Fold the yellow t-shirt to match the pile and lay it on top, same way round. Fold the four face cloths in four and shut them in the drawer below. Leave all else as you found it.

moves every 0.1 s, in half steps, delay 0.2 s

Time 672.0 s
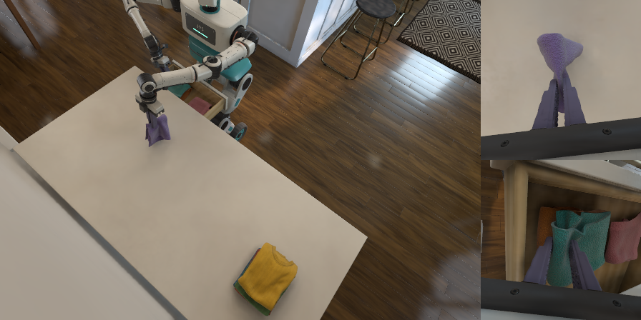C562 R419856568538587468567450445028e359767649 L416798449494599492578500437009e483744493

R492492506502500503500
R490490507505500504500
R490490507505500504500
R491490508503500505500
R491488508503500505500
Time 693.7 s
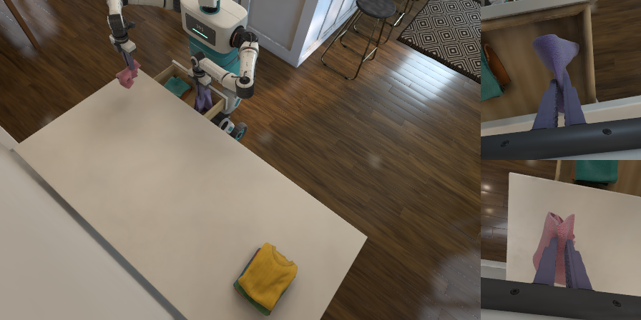C562 R377793534500600500579500439013e362742605 L467833522502600492576493436009e522756477

L505512494494502495500
L502514496493502493500
L498516501492500491500
L495516503492500491500
L493516507493500490500
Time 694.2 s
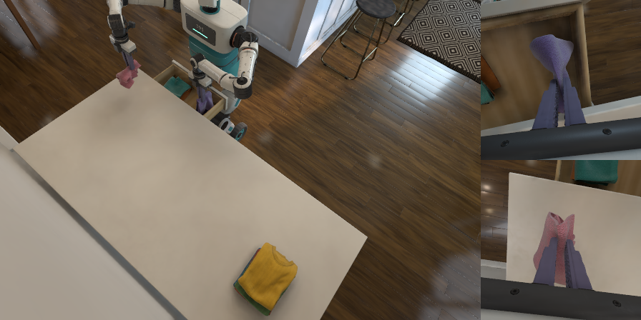C562 R377793534500600500579500439013e362742605 L469836520507599487575486436009e516757478

L490514510494500492500
L486512512494500495500
L485510513494500495500
L483510511496500493500
L483512511496500493500
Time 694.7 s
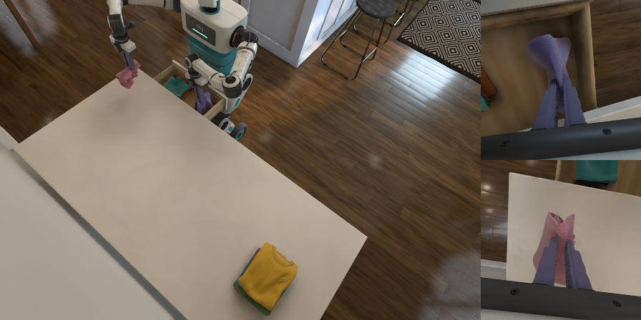C562 R377793534500600500579500439013e362742605 L465840523515597481574476437009e504759481

L485512513496500493500
L485510513494500495500
L485510513494500495500
L485512513494500495500
L485512513496500493500
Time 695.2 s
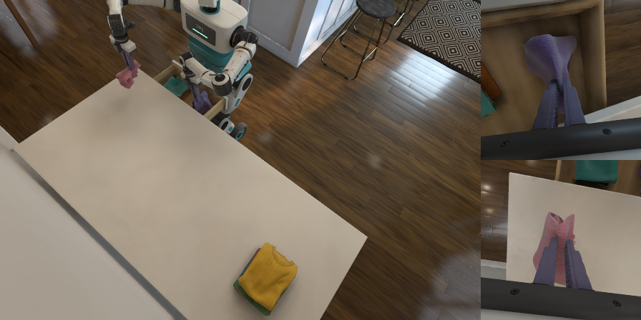C562 R377793534500600500579500439013e362742605 L461843527520595476573469439009e493762486

L486512512496500493500
L487514509495500496500
L487514509495500496500
L488514511497500495500
L488514511497500495500
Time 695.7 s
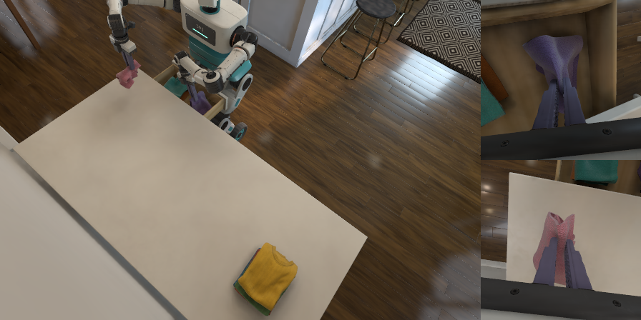C562 R377793534500600500579500439013e362742605 L457847530525593472571463440009e484764491

L487514509495500496500
L487514509494500495500
L488516511496500493500
L488516511497500495500
L488516508496502498500
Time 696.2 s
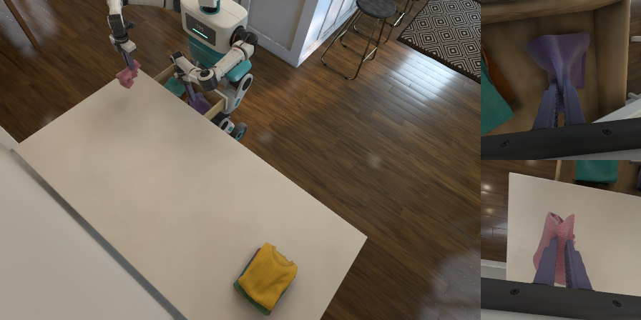C562 R377793534500600500579500439013e362742605 L453851533530590469569457442009e477768497

L488516508496502498500
L488516508497500495500
L491518508
L491518508498500497500
L488518508496500498500
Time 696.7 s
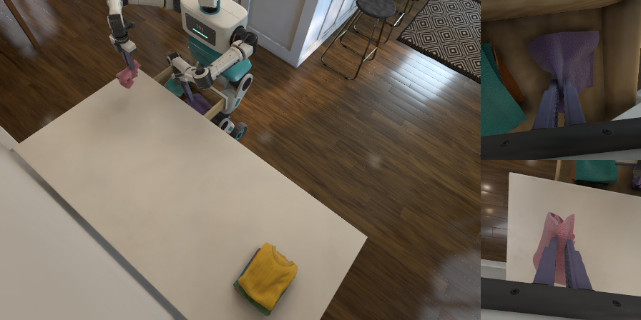C562 R377793534500600500579500439013e362742605 L450856535533588466567453443009e472771502

L490518510495500496500
L491516508
L493510504499500498500
hold
hold
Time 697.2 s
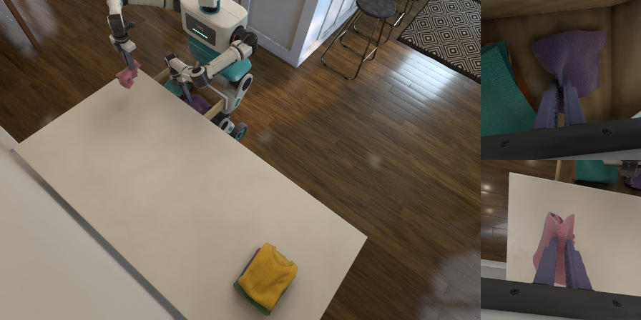C562 R377793534500600500579500439013e362742605 L448860537535586464566450444009e468775507

hold
L500500500500500500511
L498502501
hold
L498502501500500500518
L497500502501500502500
L497498502
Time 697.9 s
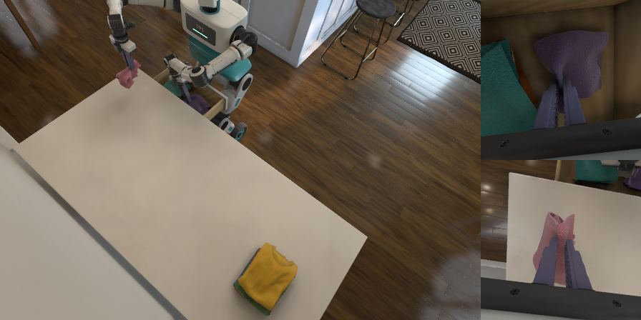C562 R377793534500600500579500439013e362742605 L447861537535586464566450444022e468775507

L497496502502500503500
L495494503503500505500
L493492504503500505500
L492488506505500504500
L492486506505500504500
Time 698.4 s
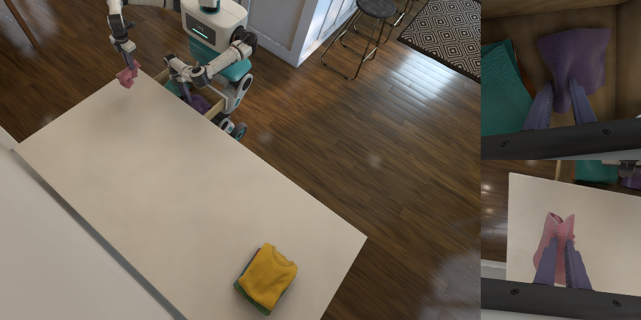C562 R377793534500600500579500439013e362742605 L446859538532588466568454443027e469774506

L493486504503500505500
L495486506504500507500
L493486507504500507500
L492484506503500505500
L493484504505500504500
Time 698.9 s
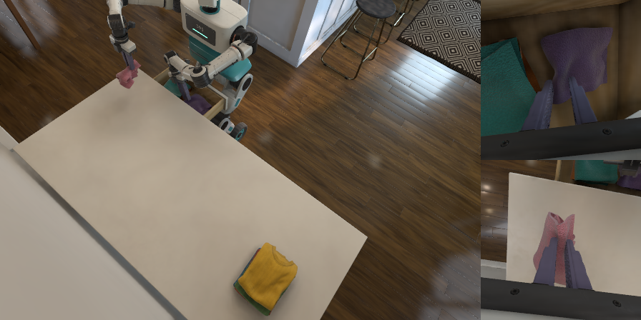C562 R377793534500600500579500439013e362742605 L444856540527591470570460441027e470771504

L493482504506500505500
L493480504506500505500
L495478506506500505500
L493478504504500507500
L495476503506500508500
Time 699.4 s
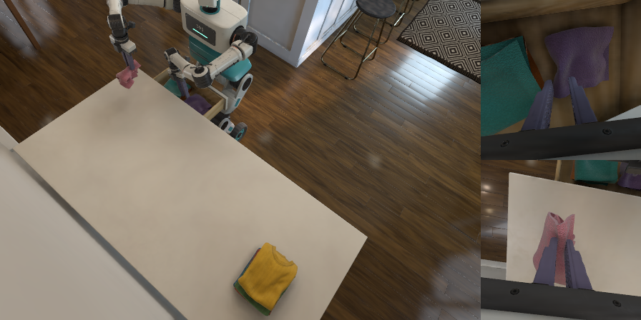C562 R377793534500600500579500439013e362742605 L442851541523594474572466439027e473768501

L498474501507500507526
L504468495507500507500
L506464491509500506500
L508460487510498508500
L510460486510498508500
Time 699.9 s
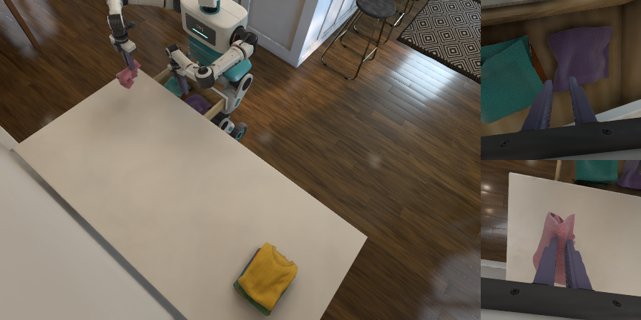C562 R377793534500600500579500439013e362742605 L442843541516597480574475437027e478764495

L512458485510500508500
L513458487510500508500
L512458485509500506500
L512458485509500506500
L512458485510498508500
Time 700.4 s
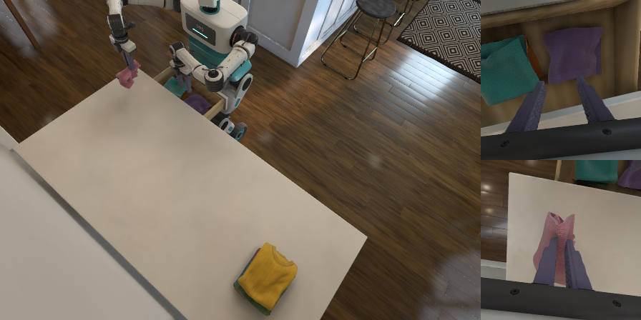C562 R377793534500600500579500439013e362742605 L445830537507599491576488436053e490759487

L510460486510498508500
L506476491507500503500
hold
hold
hold
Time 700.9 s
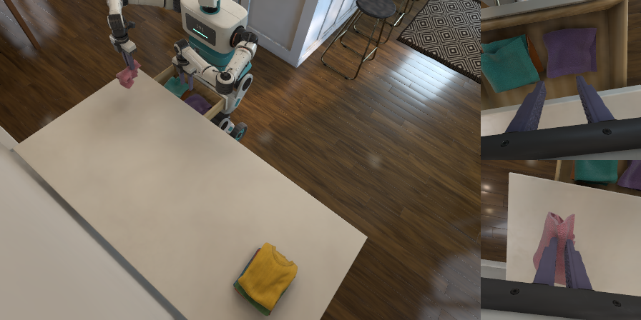C562 R377793534500600500579500439013e362742605 L447822534503600498576497436053e499756483

hold
R505496494502510496500 L504484488502492499487
R512494489505518489500 L506468477504482499500
R514492485507520488500 L508464473506480501500
R516492484507520488500 L508464473506480498500
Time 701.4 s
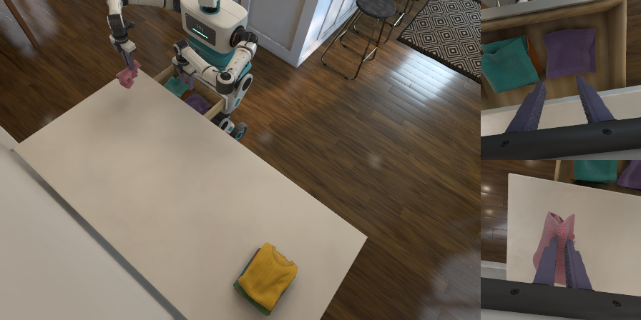C562 R378792533503600501576499435013e362742603 L448820532503600499579497439053e502755482

R514492485507522488500e511490480 L508464473506480498500
R514494485505522489500e509492482 L506464474504480499500
R514492485505520489500 L508464473504480499500
R514492485507520488500 L508464473506480498500
R514494485507520488500 L506466474506480498500
